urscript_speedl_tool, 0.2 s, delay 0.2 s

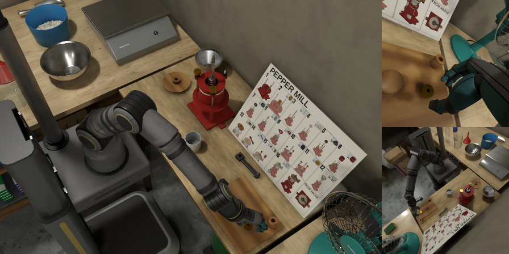R 177 1133 442, 0 100 0, 98 0 -18, 40, tips 13 13 104, 18 65 106, 3 66 105. Base. Camera 1183, 0 81 58, 100 0 0

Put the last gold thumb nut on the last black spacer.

speedl(in_tool([0.027, -0.001, 0.057, 0.00, 0.00, 0.00]), a=5)
rq_move(129)
set_thumb([0.000, 0.000, 0.000])
set_index([0.000, 0.000, 0.000])
set_middle([0.000, 0.000, 0.000])
set_base([0.000, 0.000, 0.00])
